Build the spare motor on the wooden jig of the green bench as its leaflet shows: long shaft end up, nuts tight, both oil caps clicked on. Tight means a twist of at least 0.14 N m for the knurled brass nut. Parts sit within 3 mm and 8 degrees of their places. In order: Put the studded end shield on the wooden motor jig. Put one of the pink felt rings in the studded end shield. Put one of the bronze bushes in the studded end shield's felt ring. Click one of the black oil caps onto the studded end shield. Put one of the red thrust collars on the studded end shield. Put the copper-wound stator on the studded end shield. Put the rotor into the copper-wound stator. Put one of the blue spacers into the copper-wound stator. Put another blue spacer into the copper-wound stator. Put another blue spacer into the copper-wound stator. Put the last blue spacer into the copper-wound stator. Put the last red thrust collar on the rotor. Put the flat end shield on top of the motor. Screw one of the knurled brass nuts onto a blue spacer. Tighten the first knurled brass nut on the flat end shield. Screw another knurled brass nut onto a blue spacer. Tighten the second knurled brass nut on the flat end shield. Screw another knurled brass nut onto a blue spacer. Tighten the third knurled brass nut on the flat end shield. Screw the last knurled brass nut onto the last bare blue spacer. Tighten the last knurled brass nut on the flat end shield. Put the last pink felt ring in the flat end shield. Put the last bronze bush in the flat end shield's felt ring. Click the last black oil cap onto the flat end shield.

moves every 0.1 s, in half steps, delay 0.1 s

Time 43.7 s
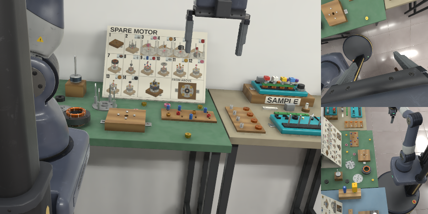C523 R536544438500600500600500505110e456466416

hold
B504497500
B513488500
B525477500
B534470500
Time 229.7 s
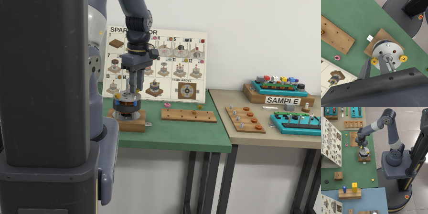C523 R488597509501600501461501408025e466470462

R500500498500396500500
R500500498500396500500
R500498500500394500500
R500498500500396500500
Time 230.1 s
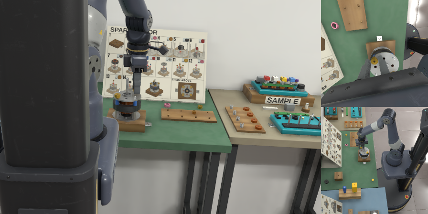C523 R488597508501600501537501407026e467470461

R500500500498394500500
R500500498498396500500
R500500500500396500500
R500498500500396500500
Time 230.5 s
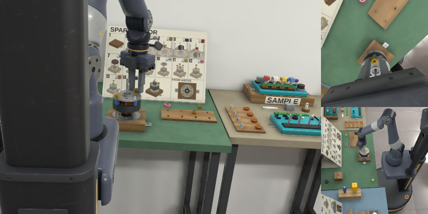C523 R487597508500600500592500462026e467470462

R500498498500396500500
R500500498500396500500
R500500498500396500500
R500500500500396500500
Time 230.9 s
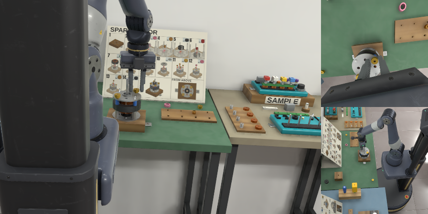C523 R488597508500600500593500538026e467470462

R500500500500396500500
R500500500500396500500
R500498500500394500500
R502498500500396500500
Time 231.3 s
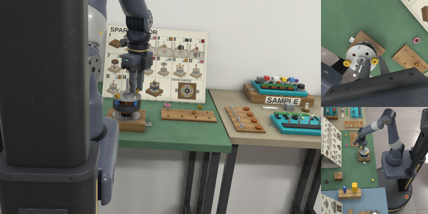C523 R487597508500600500539500592026e467470462

R502500498500396500500
R500500498500394500500
R500500500500402500500
R500500500500440500500
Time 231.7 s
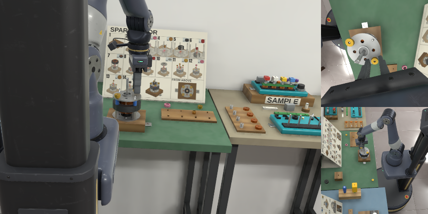C523 R488597508500600500463500593026e467470462

hold
hold
R500498498502500500500
hold
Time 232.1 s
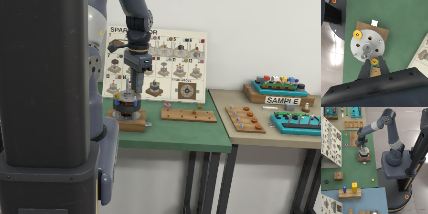C523 R488597508500600500447500585026e467470462

R500500500500500500500
R500500500500500500474
hold
hold
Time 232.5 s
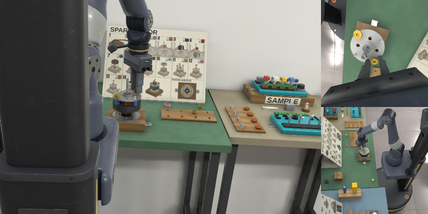C523 R488597508500600501447499585019e467470462

hold
R500500498500508500500
R500500498500544500500
R500500498500582500500
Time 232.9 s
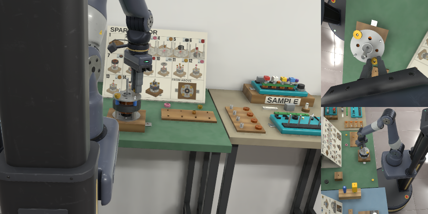C523 R488597508500600501452499588018e467470461

R500500498500602500500
R500500498500602500500
R500500498500604500500
R500500498500604500500
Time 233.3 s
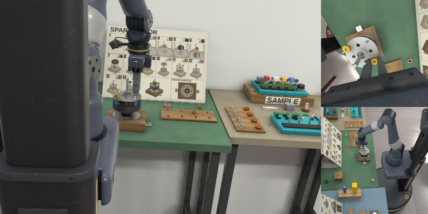C523 R488597508500600501515499599018e467470461

R500500498500606502500
R500500498500604502500
R500500498500604500500
R500500498500604500500
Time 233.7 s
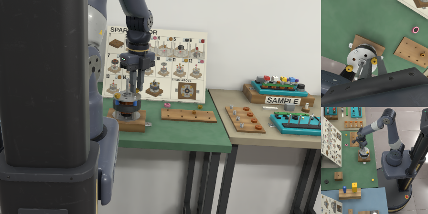C523 R488597508500600501586499551018e467470462

R500500498500604500500
R500500498500604500500
R500500498500604500500
R500500498500604500500
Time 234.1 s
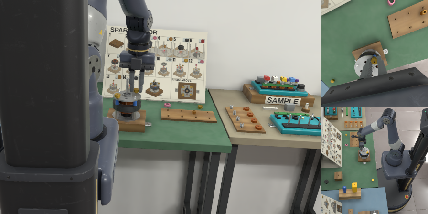C523 R488597508501600501597500476018e467470462

R500500498500604502500
R500500498500604502500
R500500498500604500500
R500500498500606500500
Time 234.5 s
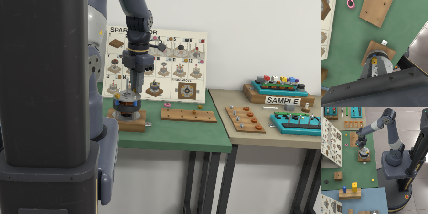C523 R488597508500600500551500414018e467470462

R500500498500604500500
R500500498500604500500
R500500498500604500500
R500500498500604500500
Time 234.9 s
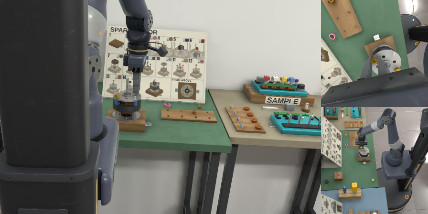C523 R488597508500600500475501403018e467470462

R500500498500604500500
R500500498500604500500
R500500498500604500500
R500500498500604500500
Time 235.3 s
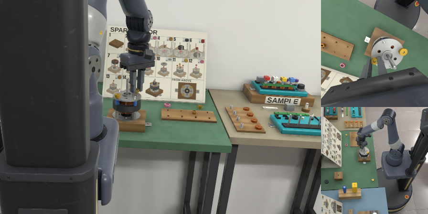C523 R488597508500600500414501449018e467470462

R500500498500604500500
R500500498500596500500
R500500498500560500500
hold
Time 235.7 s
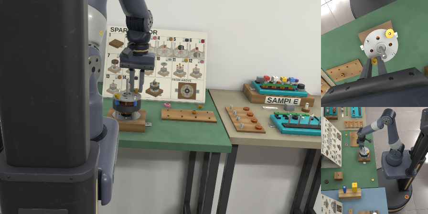C523 R488597508500600500402500519018e467470462

hold
R500500498500500500500
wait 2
R500500498500498500510
R500500498500498500508
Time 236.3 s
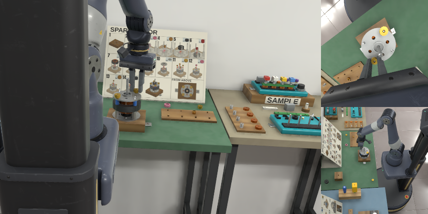C523 R488597508500600500403500523018e467470462

hold
R500498500
R500498500500492500500
R500498500500456500500
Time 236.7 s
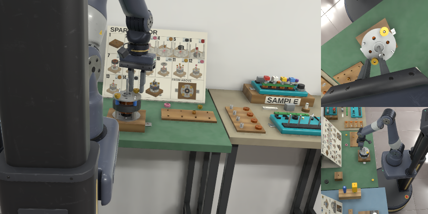C523 R488597508500600500402500520026e467470462

R500500500500418500500
R500500500500400500500
R500500500500396500500
R500500498500394500500
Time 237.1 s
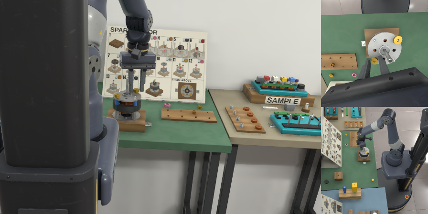C523 R488597508501600500407501463026e467470462

R500500498500394500500
R500500498500396500500
R500500500500396500500
R500500498500396500500
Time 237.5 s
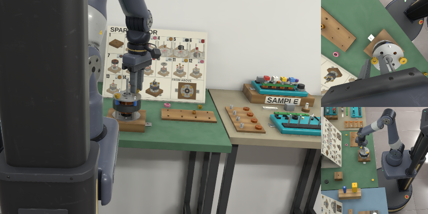C523 R488597509501600501461501408025e467470462

R501500496500396500500
R500498498500396500500
R500498500500396500500
R500500500500398500500
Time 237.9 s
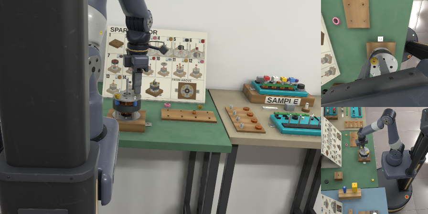C523 R487597508500600501547501412026e467470461

R500500500500396500500
R500500500500396500500
R500498500500396500500
R500498500500396500500
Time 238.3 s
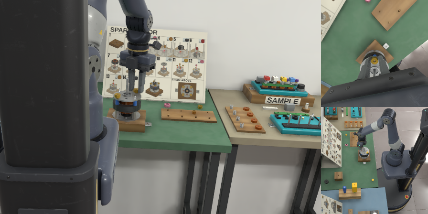C523 R487597508500600501596500471026e467470462

R502500500500396500500
R502500498500396500500
R500500498500396498500
R498498498500396498500
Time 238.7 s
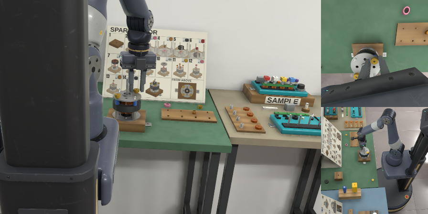C523 R488597508500600501589500546026e467470462

R500498500500396500500
R500500500500396500500
R500500500500394500500
R500500498500396500500
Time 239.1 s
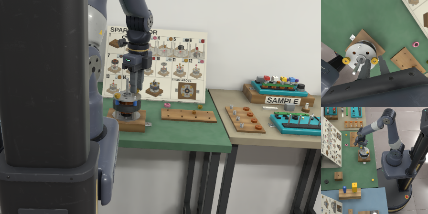C523 R487597508500600500529500596026e467470462

R500500498500398500500
R500500500500396500500
R500500500500404500500
R500498500500440500500
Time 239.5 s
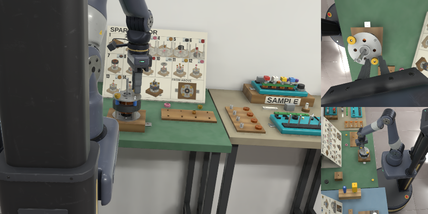C523 R488597508500600500455500589026e467470462

hold
hold
hold
R500500498500500500474
hold
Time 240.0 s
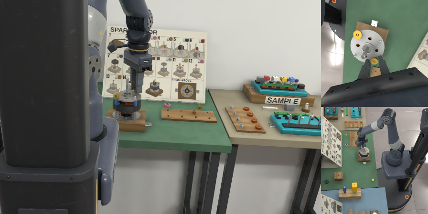C523 R487597508500600500447500585026e467470462

hold
hold
hold
hold
R500500500500524500500
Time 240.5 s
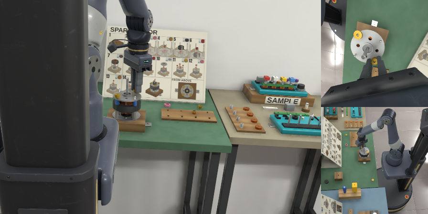C523 R487597508500600500447500585018e467470462

R500500500500566500500
R502500500500594500500
R502500500500602500500
R502500498500604498500
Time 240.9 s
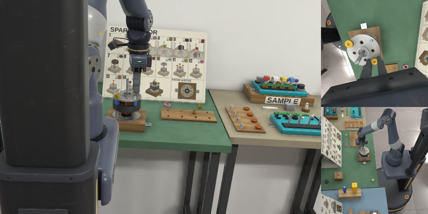C523 R487597508500600500506500600018e467470462

R500500498500602498500
R500500498500606500500
R500500498500606500500
R500500498500604500500
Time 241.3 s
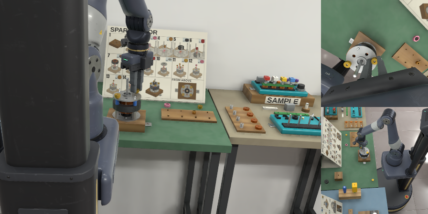C523 R487597508500600500575499567018e467470462

R500500498500604500500
R500500498500604500500
R500500498500604500500
R500500498500604500500
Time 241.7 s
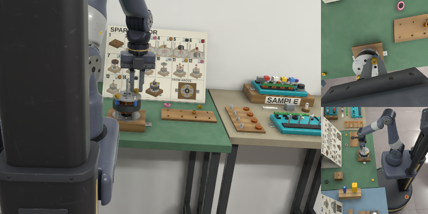C523 R488597508500600500600500496018e467470462

R500500498500606500500
R500500498500606500500
R498500498500604500500
R498500498500606500500
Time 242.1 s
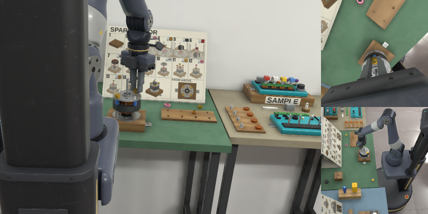C523 R488597508500600500567500426018e467470462

R498500498500604500500
R498500498500604500500
R498500498500604500500
R498500498500604500500
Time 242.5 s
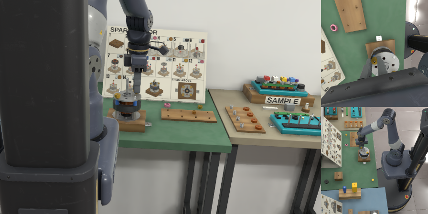C523 R488597508500600500495500400018e467470462

R498500500500604500500
R498500500500604500500
R498500500500604500500
R498500500500604500500
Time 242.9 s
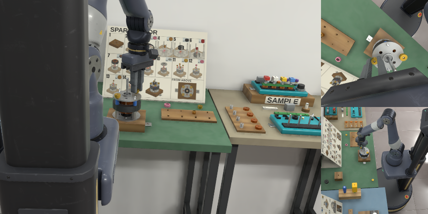C523 R488597508500600500426500433018e467470462

R498500500500604500500
R500500500500604500500
R500500500500604500500
R500500500500582500500
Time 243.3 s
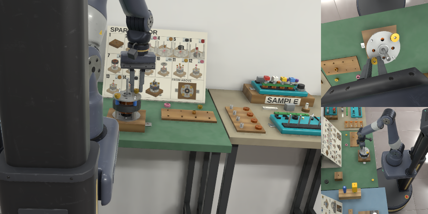C523 R488597508500600500400500505018e467470462

R500500500500540500500
hold
hold
R500500500500500500510
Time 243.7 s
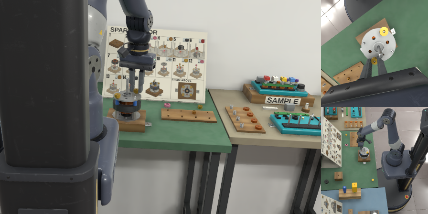C523 R488597508500600500403500523018e467470462

R500500500500500500508
hold
hold
R500500500500492500500
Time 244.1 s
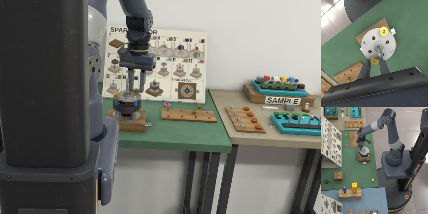C523 R488597508500600500403500523026e467470462

R500500500500456500500
R500498498500418500500
R500498498500400500500
R500500500500396500500
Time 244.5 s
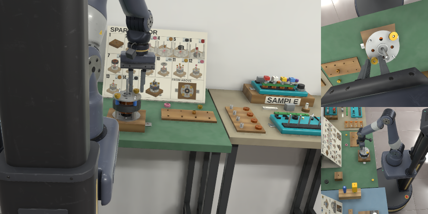C523 R488597508500600500404500472026e467470462

R500500500500394500500
R500500498500396500500
R500500498500398500500
R500500500500396500500
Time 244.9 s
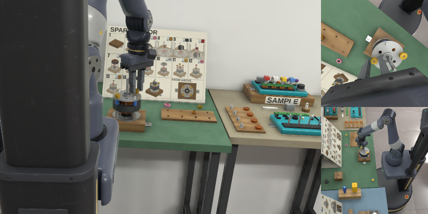C523 R488597508501600500452501412025e467470462

R500500498500394500500
R500500498500396500500
R500500498500396500500
R500498500500396500500
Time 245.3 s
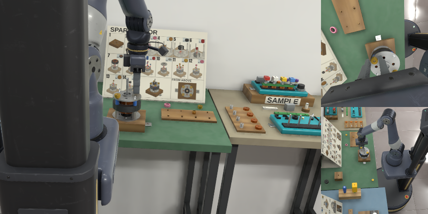C523 R487597508501600501528500404026e467470462

R502498500500394500500
R502498500500396500500
R500500498500398500500
R500500498500396500500
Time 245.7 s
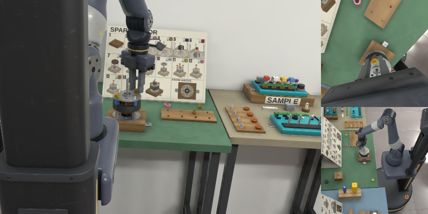C523 R488597508500600501588500452026e467470461

R500500500500394500500
R500500500500396500500
R500500500500396500500
R500498498500396500500
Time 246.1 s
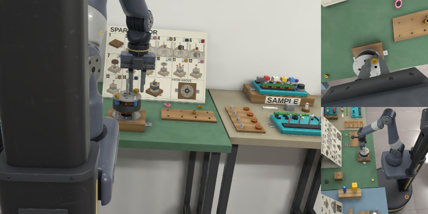C523 R488597508500600501596500529026e467470462

R500498498500396498500
R500500498500396498500
R500500500500396500500
R500500500500396500500
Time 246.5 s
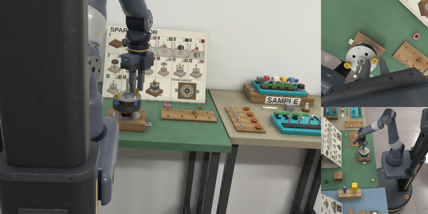C523 R488597508500600501548499588026e467470462

R500500500500396500500
R500498500500396500500
R500498500500396500500
R500500498500404500500
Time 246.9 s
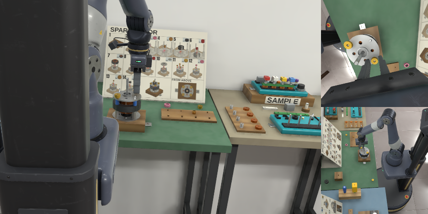C523 R488597508500600500472500596026e467470462

R500500498500440500500
R500500500500478500500
hold
hold
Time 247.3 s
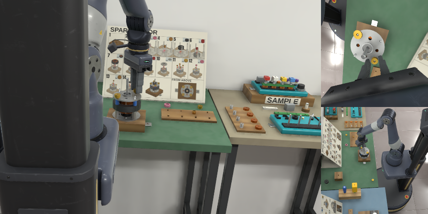C523 R488597508500600500447500585026e467470462

R500498498500500500474
hold
hold
hold
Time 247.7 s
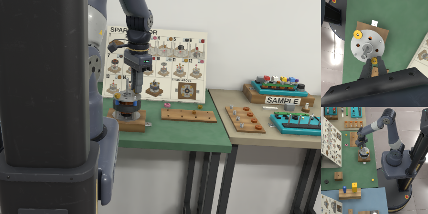C523 R488597508500600500447500584018e467470462

R500500500500508500500
R500500500500544500500
R500500498500582500500
R500500498500600500500
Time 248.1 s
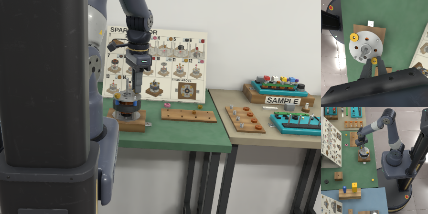C523 R488597508500600500476500597018e467470462

R500500498500604500500
R500500498500602500500
R500500498500604500500
R500500498500604500500
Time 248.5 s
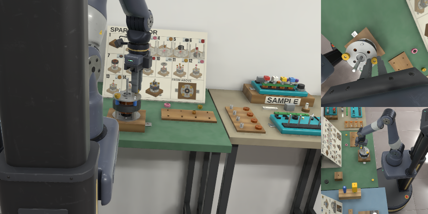C523 R488597508500600501551500586018e467470462

R500500498500604500500
R500500498500604500500
R500500498500604500500
R500500498500604500500
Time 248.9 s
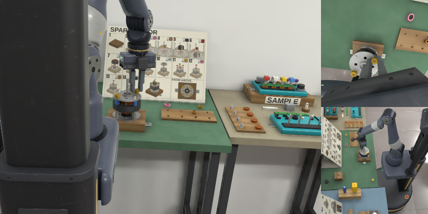C523 R488597508500600501597500525018e467470461

R500500498500602500500
R500500498500602500500
R500500498500604500500
R500500498500604500500
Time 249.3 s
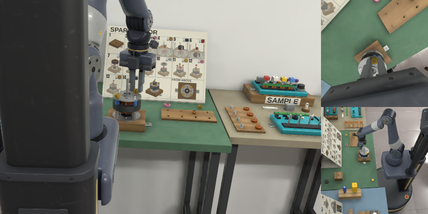C523 R488597508501600501586500449018e467470461

R500500498500604500500
R500500498500604502500
R500500498500604502500
R500500498500604500500
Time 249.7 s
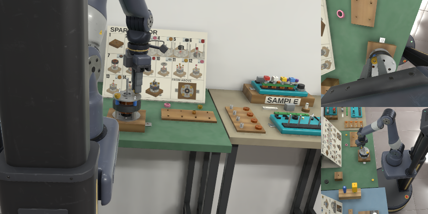C523 R488597508500600501527501404018e467470462

R500500498500606500500
R500500498500606500500
R500500498500606500500
R500500498500604500500
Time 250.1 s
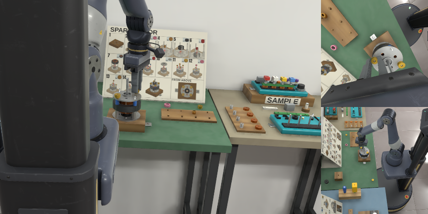C523 R488597508500600501451501413019e467470462

R500500498500598500500
R500500498500562500500
hold
hold
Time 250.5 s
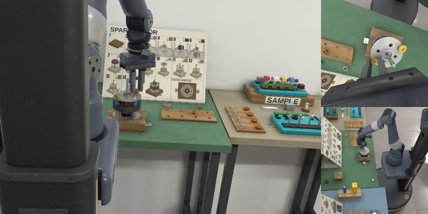C523 R488597508500600501417501444019e467470461

hold
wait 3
R500500500500538500500
R500500500500576500500
R500500500500590500500
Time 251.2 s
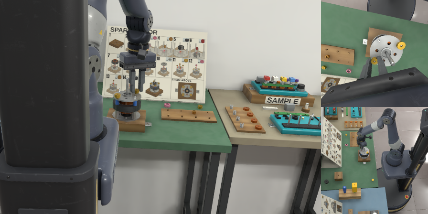C523 R488597508500600501405501469019e467470462

R500500500500584500500
R500500500500554500500
hold
hold
